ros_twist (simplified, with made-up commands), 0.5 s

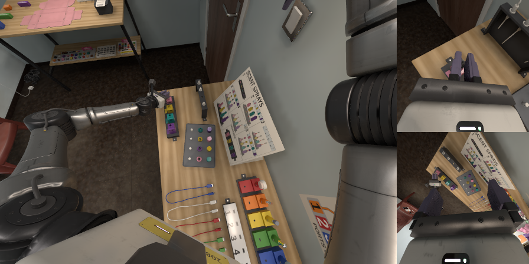R 640 44 591, 22 10 -97, 0 -99 -10, 94. L 582 394 103, 89 -13 -44, -15 -99 -1, 10. Base. Head 24 69. Camera 211 23 750, 33 15 -93, 40 -91 0

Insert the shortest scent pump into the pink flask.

right_twist: {linear: {x: 0.000, y: 0.000, z: 0.000}, angular: {x: 0.00, y: 0.00, z: 0.00}}
right_gripper: {position: 0.094}
left_twist: {linear: {x: 0.001, y: 0.001, z: -0.027}, angular: {x: 0.00, y: 0.00, z: 0.00}}
left_gripper: {position: 0.000}
cmd_vel: {linear: {x: 0.000, y: 0.000}, angular: {z: 0.000}}
head: {pan: 0.00, tilt: 0.00}
